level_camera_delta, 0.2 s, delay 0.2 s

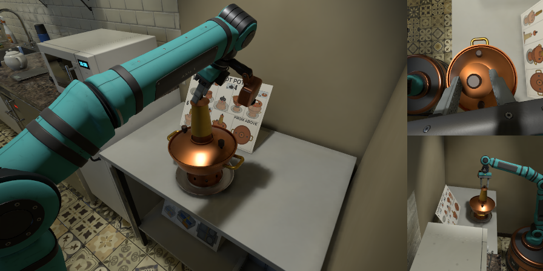R -27 315 651, -43 87 22, 46 0 89, 46. Base. Camera 666, -3 58 81, 100 5 0

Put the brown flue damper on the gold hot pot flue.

R499481501 B500500500
